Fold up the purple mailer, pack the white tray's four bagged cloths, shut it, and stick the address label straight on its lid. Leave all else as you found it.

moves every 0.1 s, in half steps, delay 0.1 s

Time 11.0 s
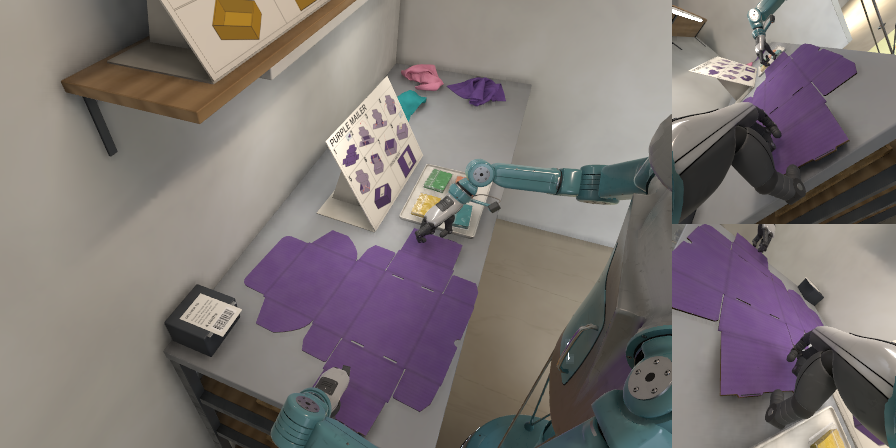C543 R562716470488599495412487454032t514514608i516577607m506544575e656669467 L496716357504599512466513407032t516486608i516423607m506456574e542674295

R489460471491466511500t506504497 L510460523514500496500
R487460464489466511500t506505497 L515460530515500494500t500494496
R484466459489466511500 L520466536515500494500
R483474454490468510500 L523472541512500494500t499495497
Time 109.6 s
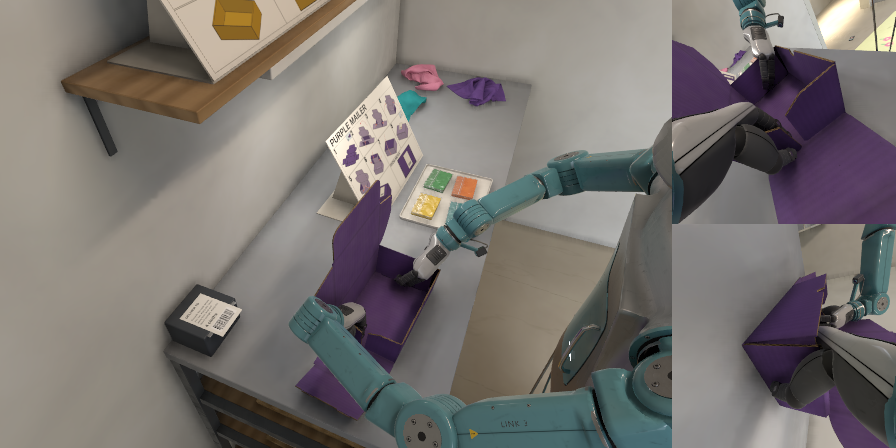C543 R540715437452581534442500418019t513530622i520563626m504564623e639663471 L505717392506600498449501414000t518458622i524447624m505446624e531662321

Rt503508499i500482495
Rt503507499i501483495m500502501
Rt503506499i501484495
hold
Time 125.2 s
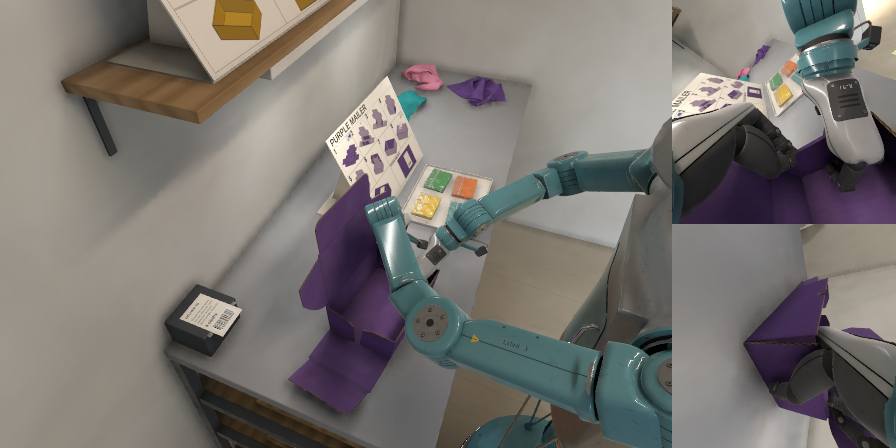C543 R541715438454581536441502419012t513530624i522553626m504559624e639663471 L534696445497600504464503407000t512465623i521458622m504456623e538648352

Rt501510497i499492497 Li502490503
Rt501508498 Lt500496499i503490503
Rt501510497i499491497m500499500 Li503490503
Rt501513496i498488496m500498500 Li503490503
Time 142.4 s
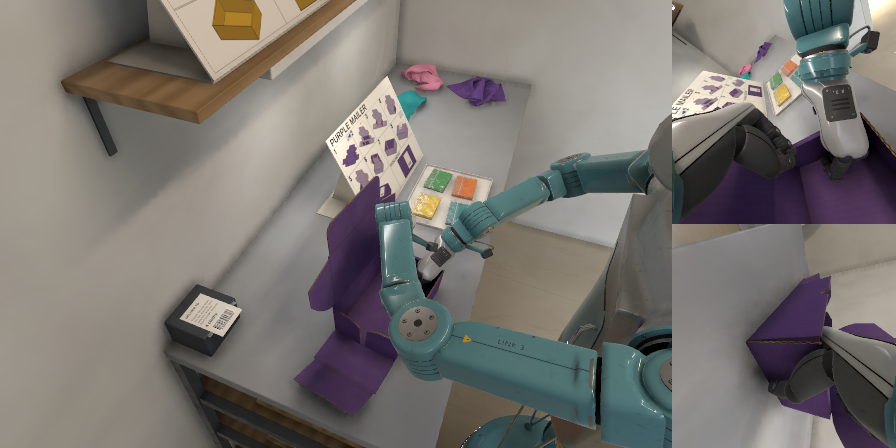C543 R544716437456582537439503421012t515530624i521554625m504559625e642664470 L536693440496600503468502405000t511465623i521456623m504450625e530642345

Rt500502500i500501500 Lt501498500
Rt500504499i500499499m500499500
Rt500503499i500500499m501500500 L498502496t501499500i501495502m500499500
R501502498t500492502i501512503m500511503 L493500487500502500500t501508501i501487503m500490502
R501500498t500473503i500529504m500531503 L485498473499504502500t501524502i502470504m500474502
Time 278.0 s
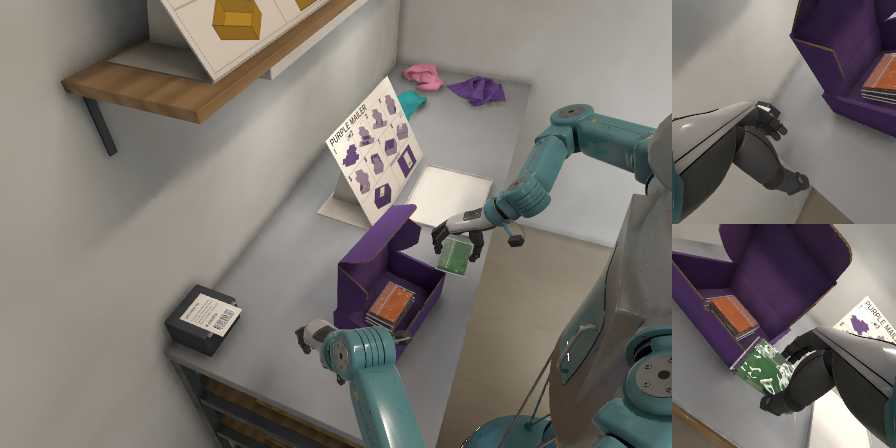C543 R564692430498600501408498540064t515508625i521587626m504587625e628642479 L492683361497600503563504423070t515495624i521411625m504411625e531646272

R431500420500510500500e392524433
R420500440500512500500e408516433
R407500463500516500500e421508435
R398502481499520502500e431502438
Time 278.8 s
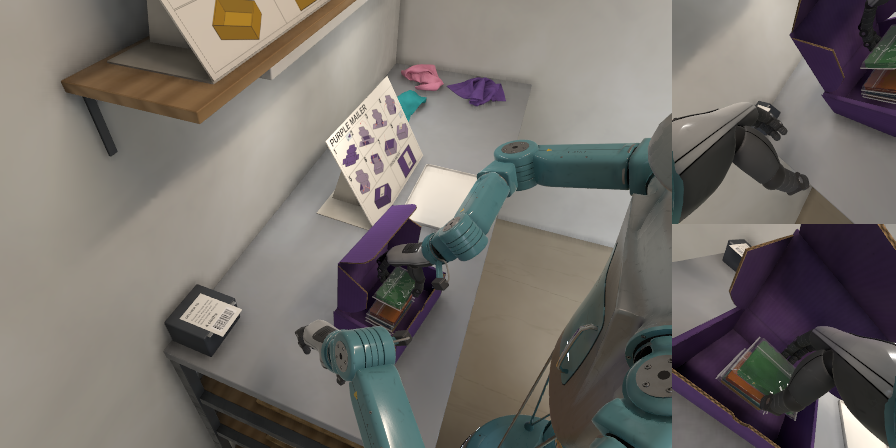C543 R531696413500600501418499558064t515508625i521587626m504587625e598647456 L492683360497600503563504423070t515495624i521411625m504411625e531646272

R495548503
R500526503
R502510501
hold
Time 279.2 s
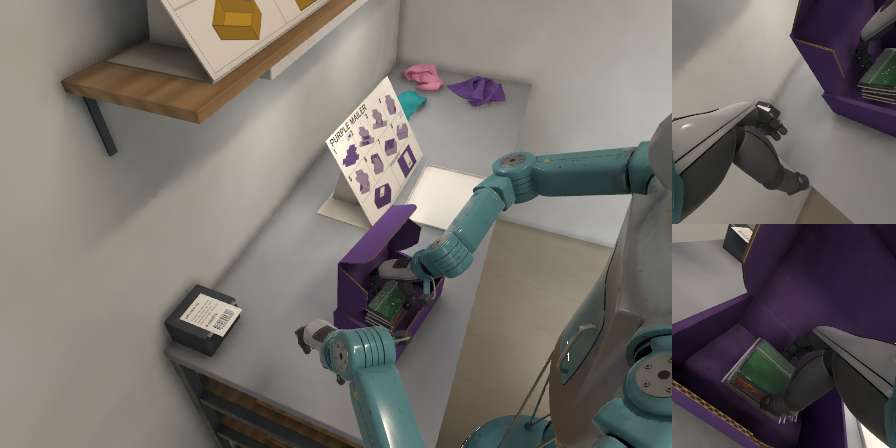C543 R528706413499600501419499559064t515508625i521587626m504587625e599651453 L492683361497600503563504423070t515495624i521411625m504411625e531646272

hold
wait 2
Rt500499500i500501500m500501500
Rt500494500i500505500m500505500
Rt500492500i500507500m500507500
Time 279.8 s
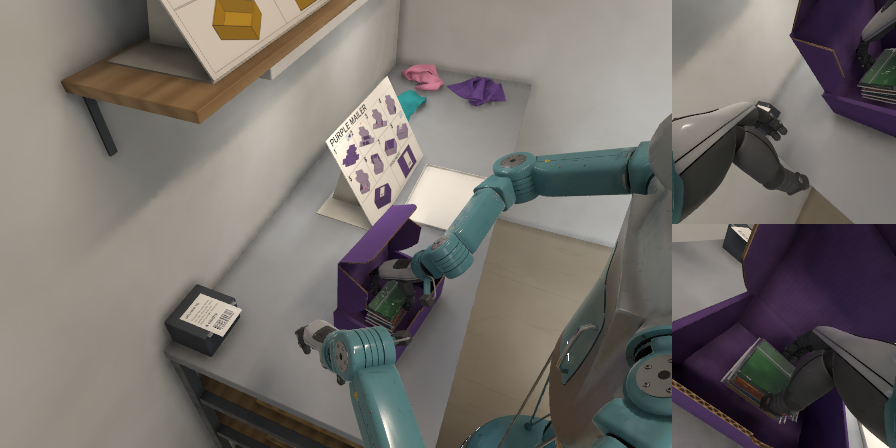C543 R528706413499600501419499559065t515508625i521588626m504588625e599652453 L492683360497600503563504423070t515495624i521411625m504411625e531646272

Rt500493500
hold
hold
hold
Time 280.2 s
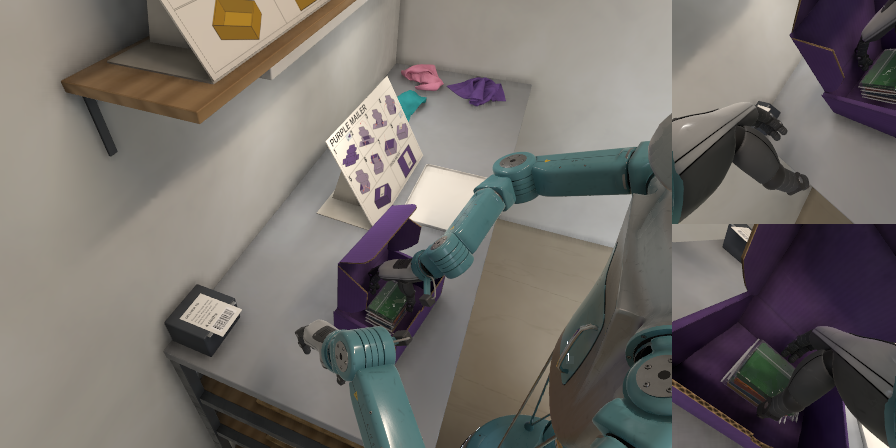C543 R528706413499600501419499559079t515500625i521594626m504594625e599652453 L492683360497600503563504423070t515495624i521411625m504411625e531646272

R500478500 L501498508501502498500t500502500i500498500m500498500
R506454499e496476512 L501494518504504495500t500505500i500495500m500495500
R533436500502494501500e506470531 L503490528505506491500
R566434504502488501500e526474548 L504488537506508489500
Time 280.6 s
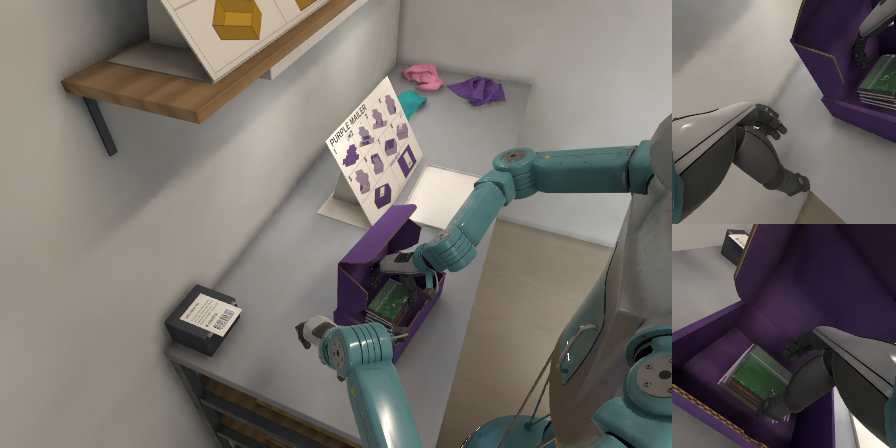C543 R530700413499600501419499558080t515499625i521594626m504594625e598649454 L492682363500600505562504422076t515498624i521408625m504407625e531647273

R599456510500480500500e552484564 L505488539506510489500
R618480519497476500500e577494574 L503488541506510489500
R615488548493476502500e610488590 L503488541506510489500
R602486578488478503500e647470598 L503488541506510489500
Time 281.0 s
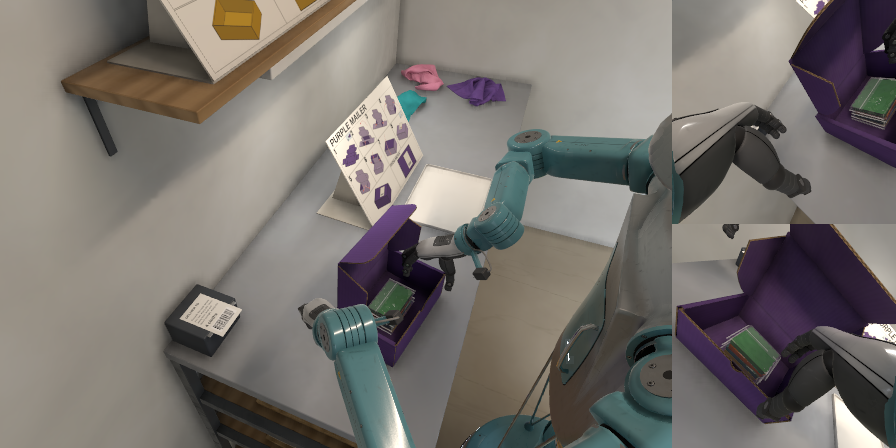C543 R551691416497600500411497545080t515499625i521594626m504594625e609646467 L493680372509599508556502417079t515500624i521406625m504406625e528648280

R584478600482478504500e676450590 L503488541506508489500
R561472607479478504500e679436567 L503488538506508489500
R501462595476478504500 L503488538506510489500
R438454579478478505500 L502486540507510491500
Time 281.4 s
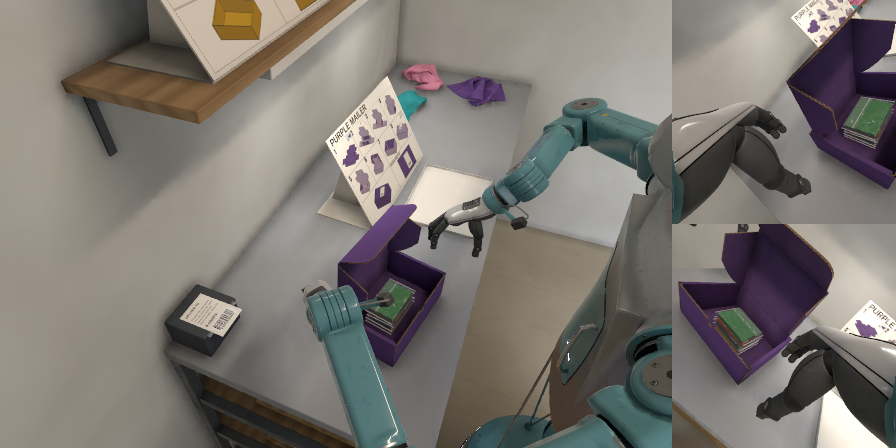C543 R566686437495599486405499531080t515499625i521594626m504594625e644636485 L495677381518598512551501414079t515500624i521406625m504406625e525649288

R399452563481480505500 L500490538507508491500
R389456550482482504500 L502490537506508489500
R406464535488486503500 L504490531505506491500
R433474524490490503500 L503492522505504494500
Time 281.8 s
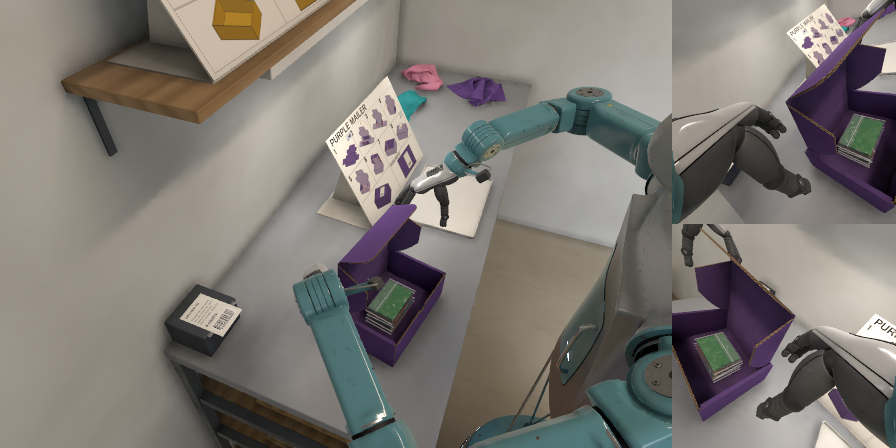C543 R546676449495596471401499517080t515499625i521594626m504594625e643630486 L495675389526595515545501411079t515500624i521406625m504406625e523649297

R467488512496494502500 L501496511
R489496504499498502500 L500498503500502500500
R500500500e500494500 L500500500
L500500500500500500500
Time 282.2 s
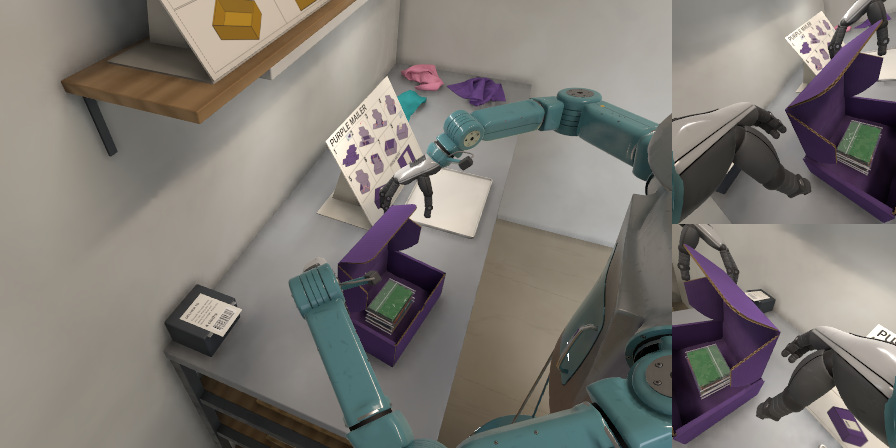C543 R539674451495595468401499513080t515499625i521594626m504594625e636629485 L496674391528595515543502410079t515500624i521406625m504406625e523649300

hold
hold
hold
R500502500
R502504501
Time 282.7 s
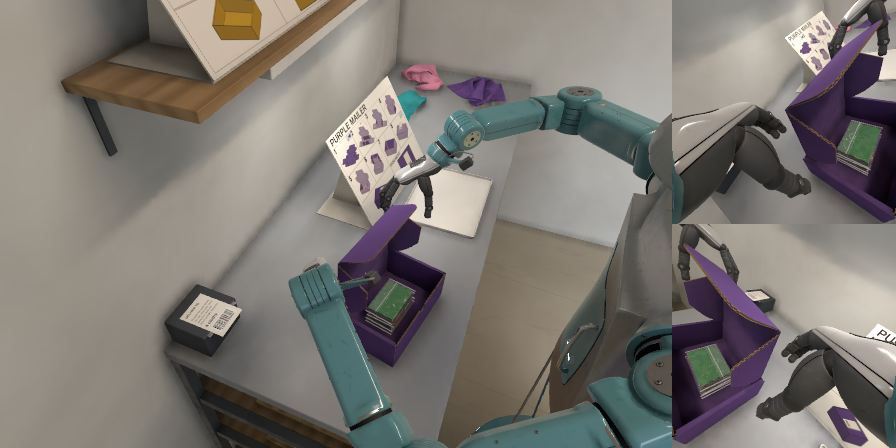C543 R539674451495595468401499513080t515499625i521594626m504594625e636628485 L496674391528595515543502410079t515500624i521406625m504406625e523649300

hold
hold
hold
R486496479499488507500 L514498521507510501500
R471494459497478513500 L528496542514522501500
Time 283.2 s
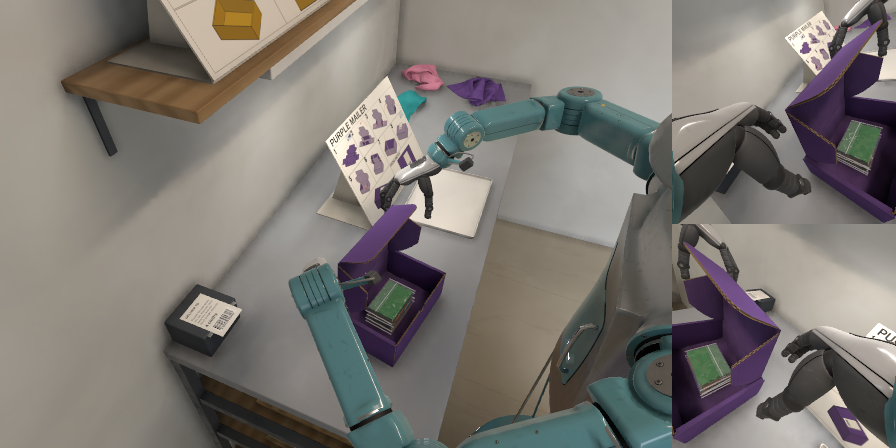C543 R539674451494595468401498512080t515499625i521594626m504594625e635629484 L496674391528595516543502410079t515500624i521406625m504406625e523649301

R462492447496474518500 L536494551518528504500
R465492444498474519500 L540492549519528505500
R482496452500480516500 L538494533513520506500
R502502466506490512500 L534500512509508507500
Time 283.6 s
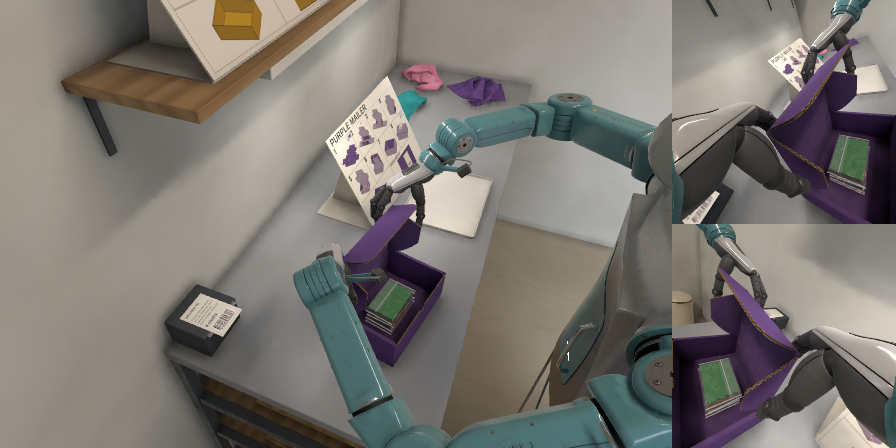C543 R532673441490593465401487495080t515499625i521594626m504594625e630632482 L503672401529593521526514404079t515500624i521406625m504406625e524652306

R522510469513496513500 L537510491508502516500
R536516467519498518500 L541516477510500523500
R540518468522500520500e532512508 L542520472512500527500
R539522470522500520500 L538522474511500529500e523516439
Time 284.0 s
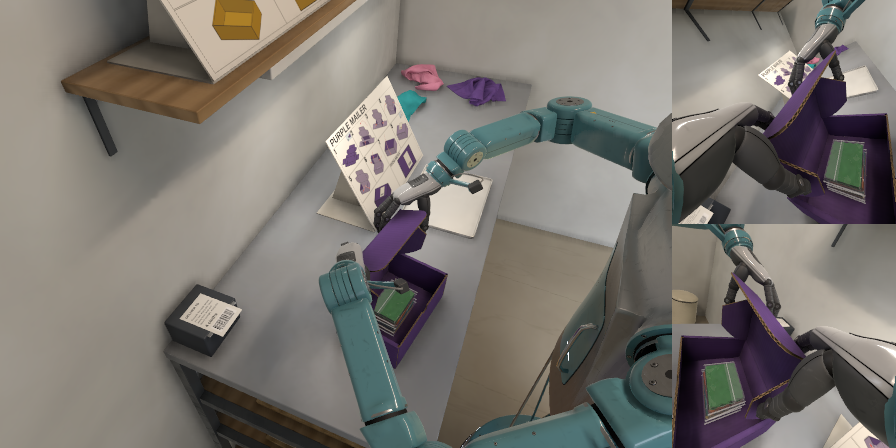C543 R535674434481594473403477488080t515499625i521595625m504594625e633634483 L511674400519594527520523405080t515500624i521406625m504406625e527656299

R535526472522500520500 L536524477511500529500
R533528475524502519500 L535526479512500527500
R530528478524502519500 L535532479510498526500
R527528478522502520500 L532534479511498529500
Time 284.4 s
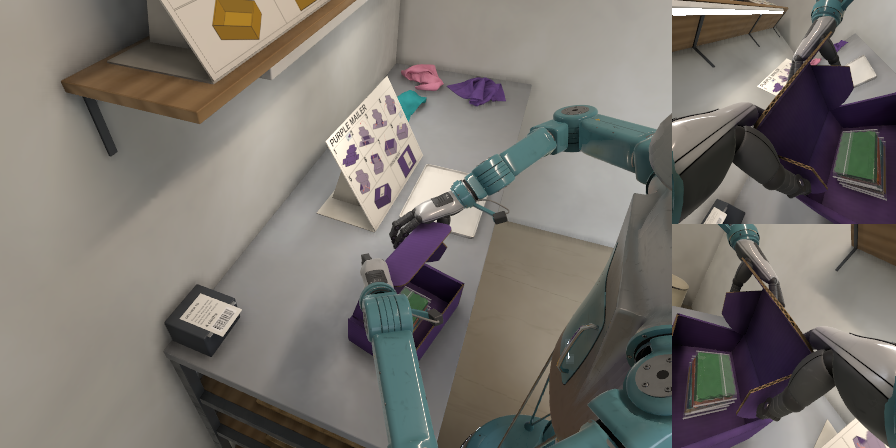C543 R543680428466594491408465484080t515499625i521595625m504594625e640643482 L519679395497593536513537408080t515501624i521405625m504406625e534661285

R525532481522502520500 L529536482511498529500
R524534486521502522500 L524538483510498526500
R528534499514502514500 L510540475506498515500
R533536516 L497542465501498506500i501501501
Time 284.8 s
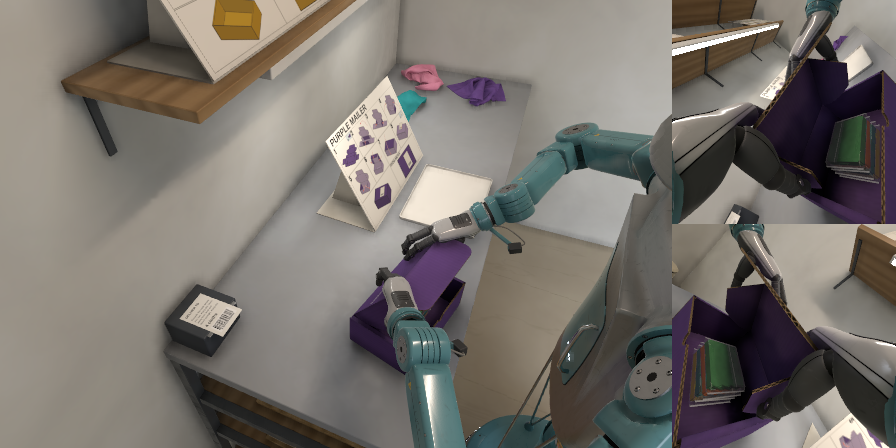C543 R548686425453588505413455479080t515499625i521595625m504594625e644651479 L523685391480588544507546411080t515501624i521405625m504406625e541665278

R531538519i500499500 L492542465
R523532516 L492534471i500503501
R512496517i500497500 L486498482i500505501
R503460522498502499500e505462519 L477464490i500506501
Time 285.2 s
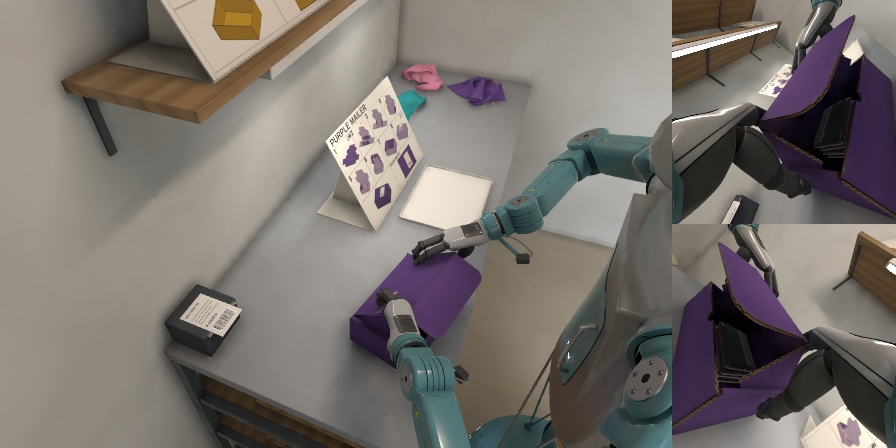C543 R554693428451587507414454479081t515499625i521596625m504594625e653653478 L523693385478587545507547412082t515501624i522402625m504406625e545664271

R498456522496506492500i500497500 L476466499497500495500
R499470517494514482500i500499500 L479486504496500489500
R501472518488524473500i500501500 L474498513494500482500i500499499
R501466524486530466500 L466502517490502477500
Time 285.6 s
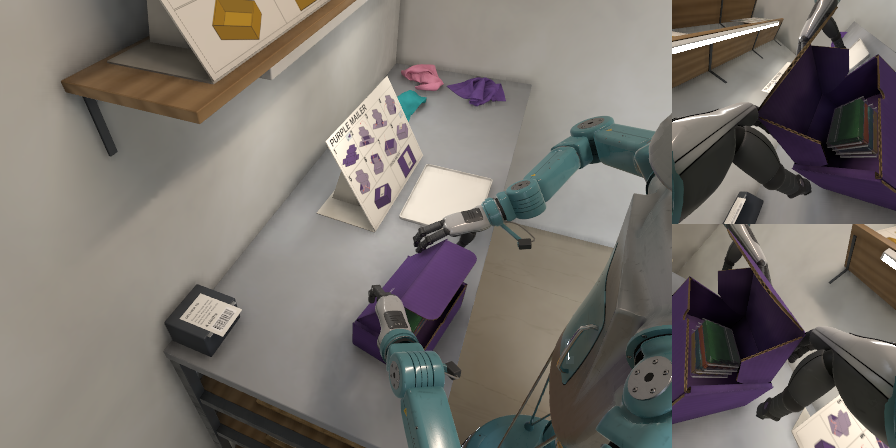C543 R555686432457590507410459485079t515499625i521593625m504594625e652646482 L518687384481588543509545411079t515501624i522408626m504406625e540659271

R500464526484532462500 L464502517490502474500
R499464524485534460500 L465500516490500474500
R496464518485534460500 L465500516490500474500
R493468512485534460500 L464500517490502474500
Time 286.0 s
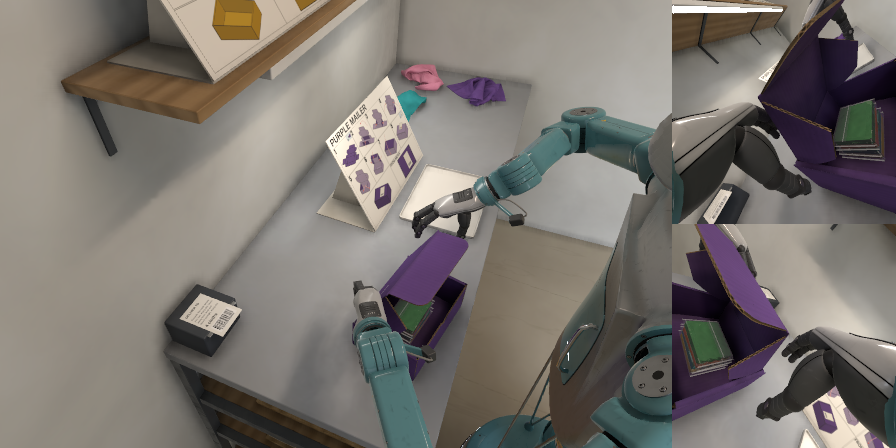C543 R556678438488599502402488514080t515499625i521594625m504594625e639638483 L511688388500594535516534407079t515501624i522406625m504406625e532656281

R489470507485534460500 L464502517490502474500
R485470503484534462500 L465504518490500474500
R480470497484532462500 L465506518490500474500
R476474486484532462500e421470471 L467512520491502475500
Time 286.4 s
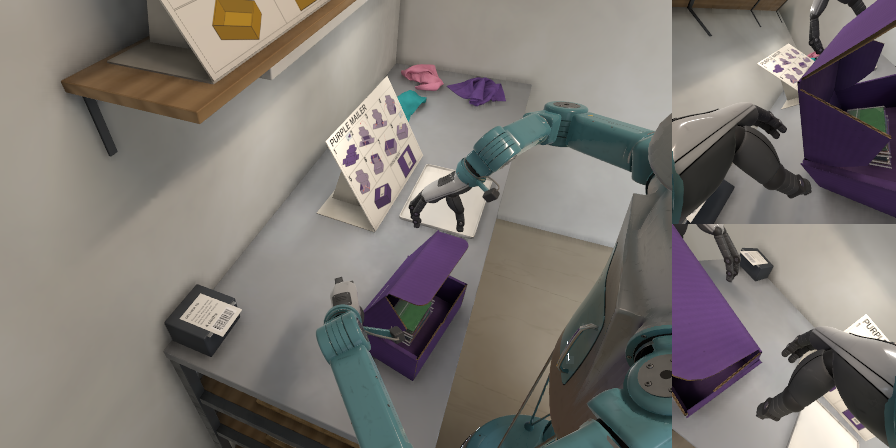C543 R554671439516598490409519538080t515499625i521594625m504594625e623633479 L504689391519594527521523405080t515501624i522406625m504406625e527655292

R460474461487530464500 L471526523492502478500
R441476433488526470500e394466437 L477542525492500481500
R426486406492516481500e395464423 L489552524
R421492394e406470413 L501556521
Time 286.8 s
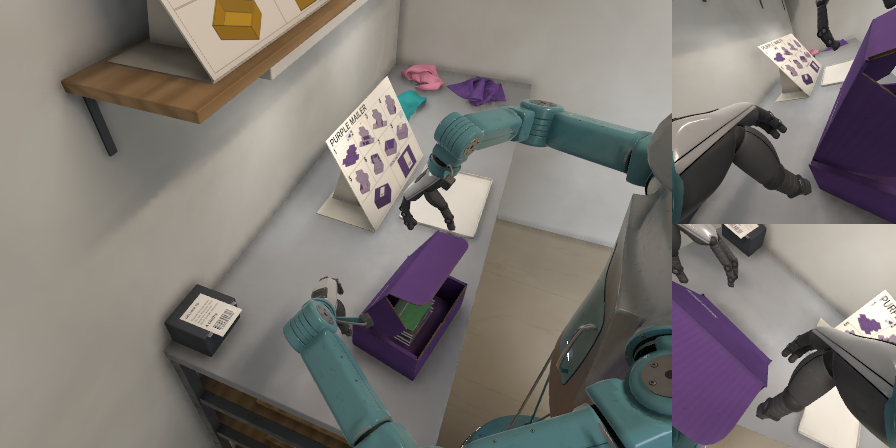C543 R547666430534591476425542551080t515499625i521594625m504594625e607628471 L499694396533592522522515404080t515501624i522406625m504406625e526655302

R435496405e428470423 L506548515500500500500
R453498430e453472443 L505536509
R476500466 L502520507
R492500491
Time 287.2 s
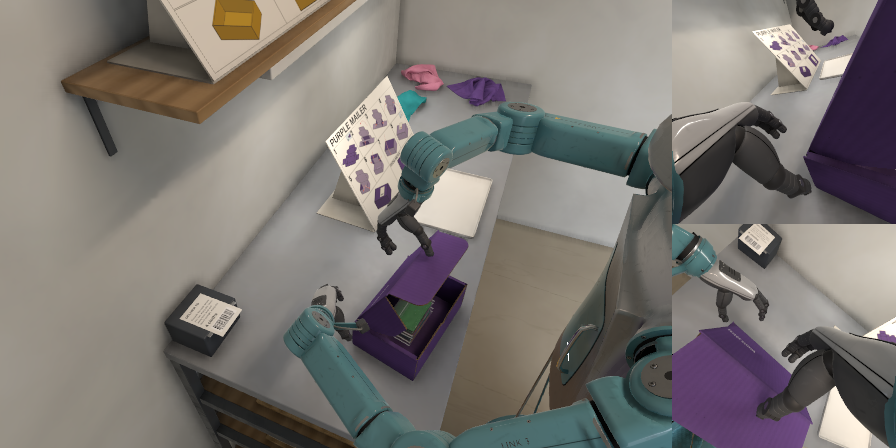C543 R533665411537589474428545552080t515499625i521594625m504594625e591621455 L500704399535591521522514404080t515501624i522406625m504406625e528659308

hold
hold
hold
hold
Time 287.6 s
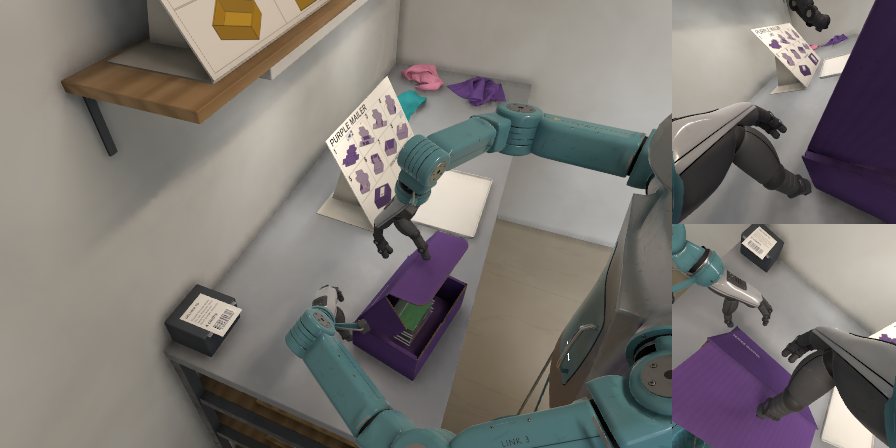C543 R532665410536589474427545552080t515499625i521594625m504594625e590621454 L500705399535591521523514404080t515501624i522406625m504406625e528659308

hold
R498500499
hold
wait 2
R524500483495502493500 L541508477
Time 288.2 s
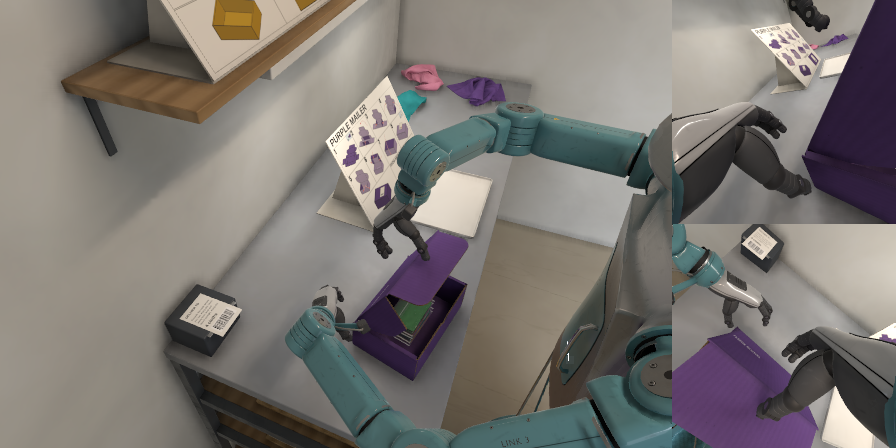C543 R532665410536589474427545552080t515499625i521594625m504594625e590621454 L500705399535591521523514404080t515501624i522406625m504406625e528659308

R546504468495504491500e503500505 L580514456500502500500
R548522464507502508500e509490515 L570510463
R537542473522500527500e510494516 L535502484500502500500
R529552482530500539500 L514502498
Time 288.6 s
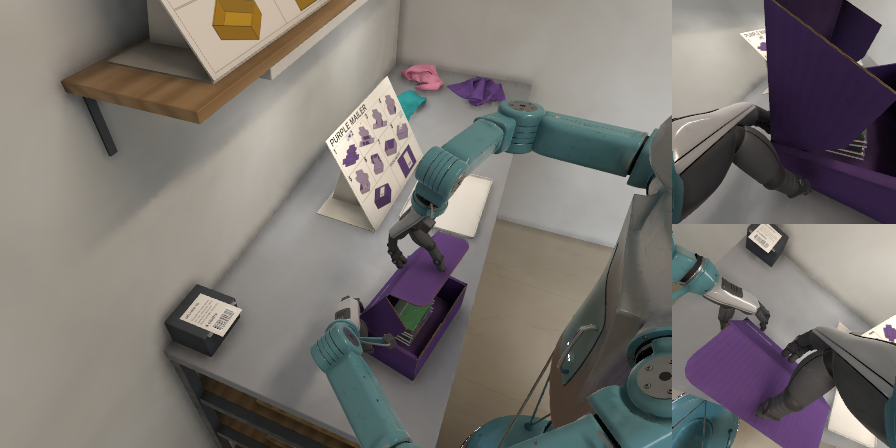C543 R540670403530593478426537556081t515499625i521594625m504594625e592620456 L512707392534592521522514403080t515501624i522406625m504406625e531662295

R524552483531500542500 L506500499
R514550488524500537500 Li500499500
R505548497517500526500
R498546503512500514500
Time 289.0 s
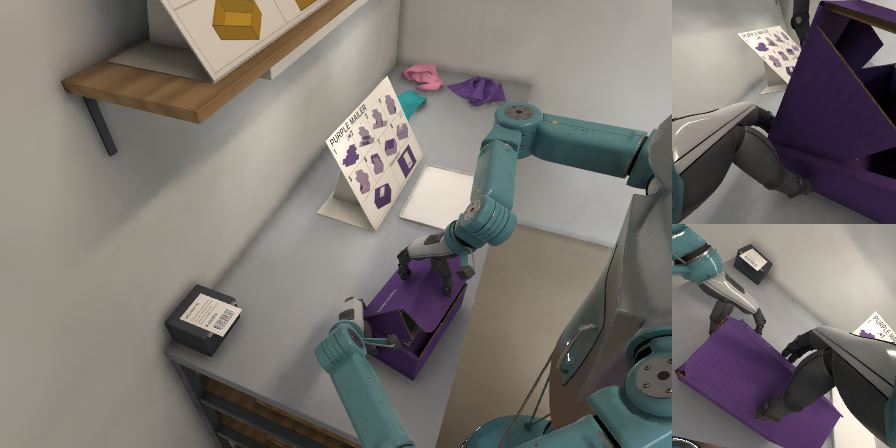C543 R543680401504600496420506560082t515497624i521594625m504594625e591624455 L513707392535592521521514403080t515501624i521405625m504406625e531662295

R492542507507500508500t500503499 Li500501501
R493538505507500511500
R499534502510500513500t500505500e496512489
R502530497513500516500 Li500502500
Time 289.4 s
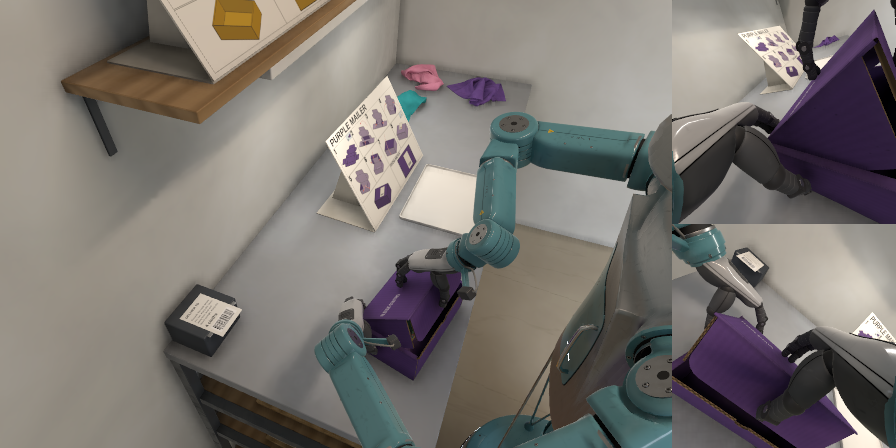C543 R542688402497600503420496560081t515498624i521594625m504594625e590628453 L513706392535592521521514403080t515501624i521405626m504406625e531662295

R507528495514500518500t500504501
R511524493512500520500
R511520493512500517500 L498500499
R508514493505500504500t501505501i500499501 L494492495i501502500
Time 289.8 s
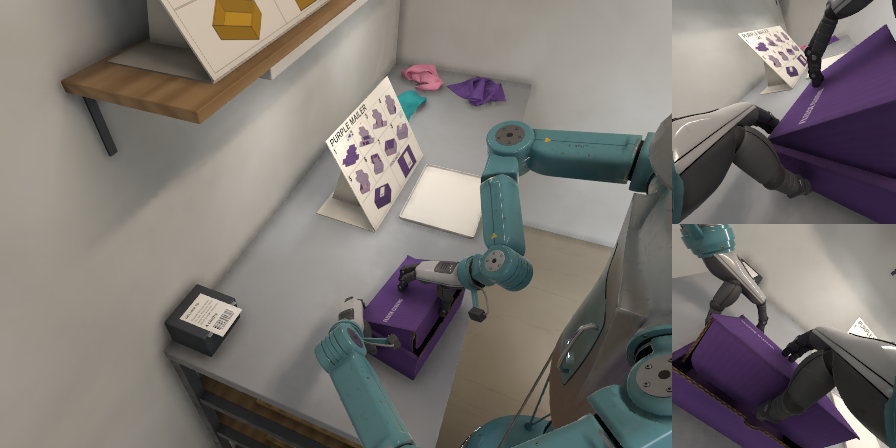C543 R543692401484598511421481558082t515498624i521595625m504595625e589631450 L513707392535591521521514403080t515501624i521405625m504406625e531662295

R507508495493500489500 L486482489
R507508495488500483500m500497501 L474468482
R507510495486500482500i500496501 L468456472e484472482
R507512495485500480500t500506501i500497501m500497501 L473438461i500499500
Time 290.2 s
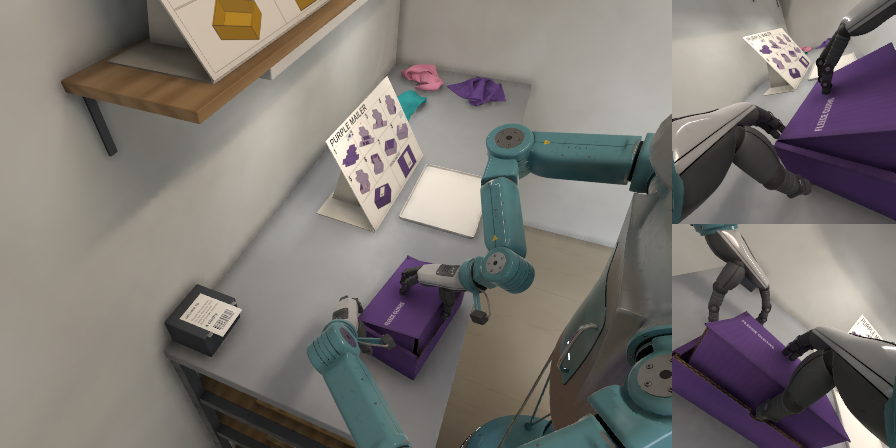C543 R544694400489599508420487559085t515498624i521598625m504599625e589633450 L509702389535592521521514403079t515501624i521407625m504406625e530660294

R505512497485500478500t500509501i500494501m500495501 L480424451500498500500
R505512497483500476500t500510501i500494501m500494501 L479422453502488507500
R505512497483500476500t500511501i500493501m500492501 L474432459504476514500
R504512498485500480500 L471452472507468521500
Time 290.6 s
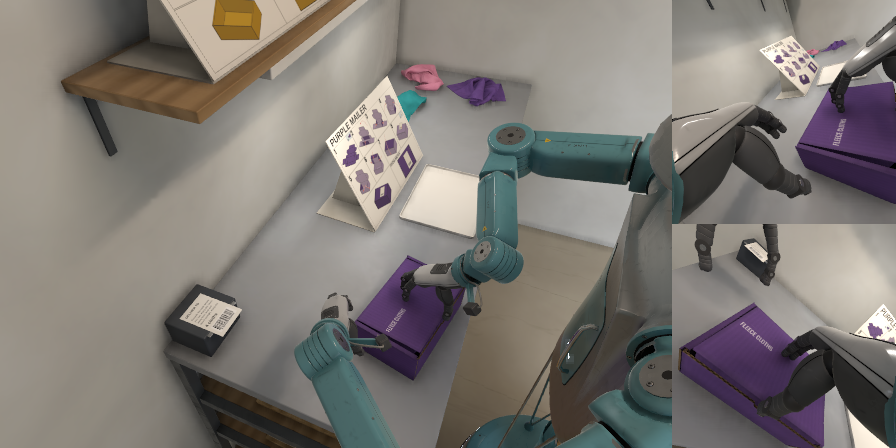C543 R546696399505600497420506560072t515507625i521591626m504597625e591634453 L503684379528593525529517406080t515501624i521406625m504406625e529650281

R503504500490500487500t500492499i500503499m500497500 L470470484507464523500
R504496498495500491500m501497500 L469482494507462523500
R506482502497498495500i500504498m501495500 L470488499507462523500
R508462522497486500500i500502499 L473490502509462525500
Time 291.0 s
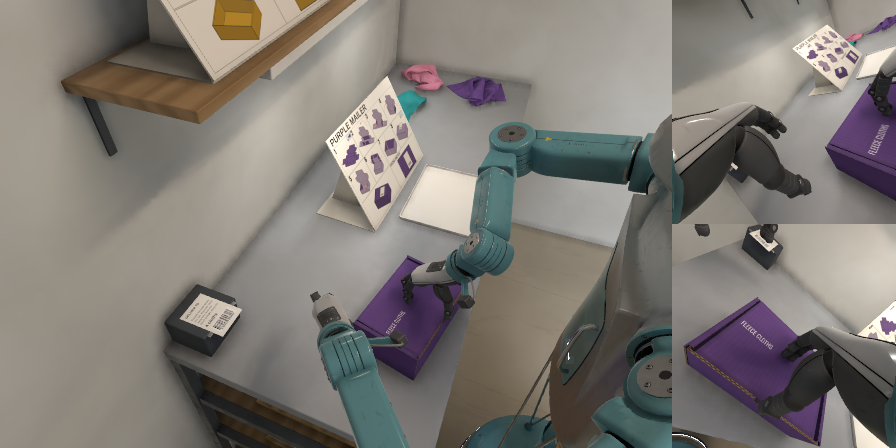C543 R546695399510599493420512559078t515501625i521594626m504595625e592634454 L496680377506594533548527416080t515501624i521406625m504406625e531648274

R515452545498472503500m500499500 L472492503509462525500
R523462564498458506500m500501500 L469494504507462526500
R527480575499450507500i500500501 L466496504507462526500
R529488579501448508500 L465498506509462527500
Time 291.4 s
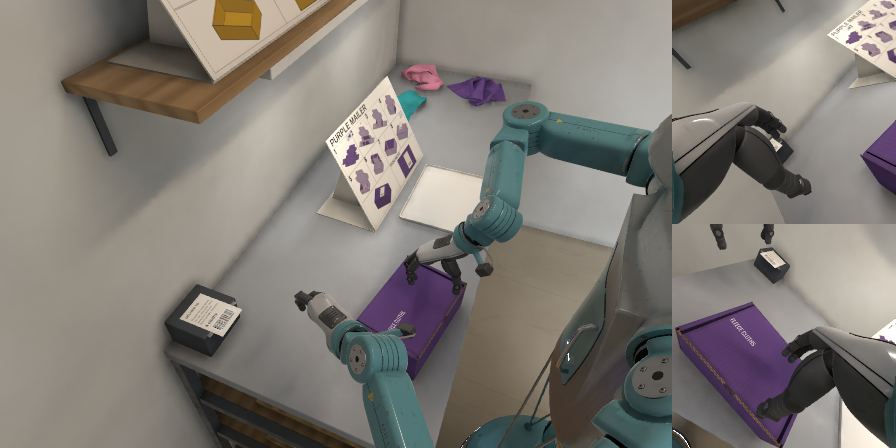C543 R550687410508599494408510538080t515499624i521595625m505594625e600628465 L489678378479590537563542434080t515501624i521406625m504406625e534654274

R531488580500448510500i500499500e615470578 L463500509509462527500
R531488580500448510500 L457504509511462529500
R531490580501448508500 L450510512512464530500
R531490580499446507500 L444518517512468533500
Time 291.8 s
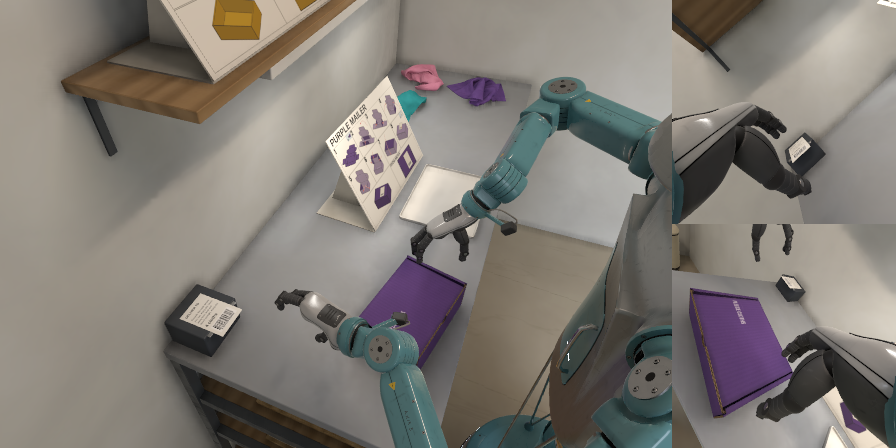C543 R557684427503600497400503500080t515499624i521594625m505594625e625623482 L479678380452580535568559457080t515501624i521406625m504406625e540667282

R529490579499448507500 L437526522514474534500e539556574
R527490575500452510500 L433536526514484534500e534544573
R525490568500456510500 L432544528512492533500e531534578
R521492560501460508500 L438544527511496529500e525526581
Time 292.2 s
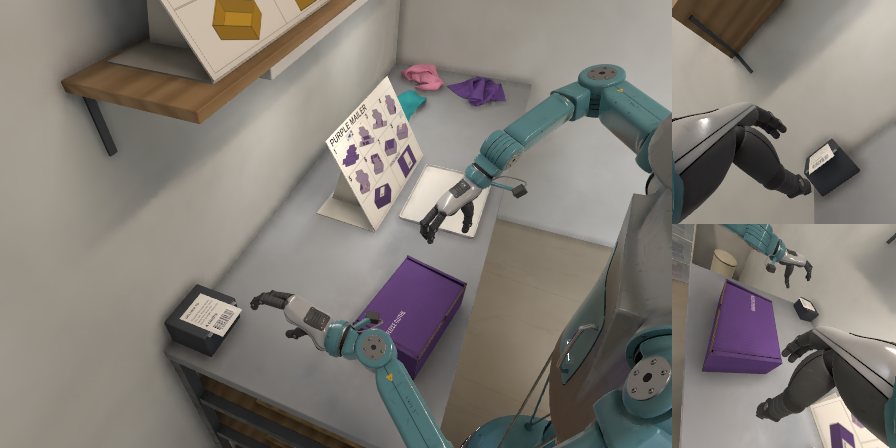C543 R563682443498600497407497464080t515499624i521594625m505594625e647618487 L465683384429562533557578475080t515501624i521406625m504406625e548679297

R517494549501466506500 L450540524508500522500
R511496531500476503500 L468530518504502514500
R504498514 L485514509
hold
